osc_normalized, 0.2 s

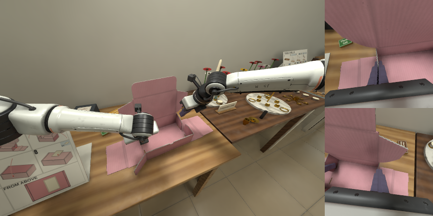R 565 -186 108, 45 19 -87, 31 -95 -5, 0. L 506 45 36, 51 14 -85, 27 -96 0, 2. Camera 154 -14 488, 78 -12 -62, -16 -99 0

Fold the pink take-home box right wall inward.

[-0.008, -0.335, 0.050, -0.080, 0.152, -0.020, 1.00, -0.001, 0.000, 0.000, 0.000, 0.000, 0.000, 1.00]
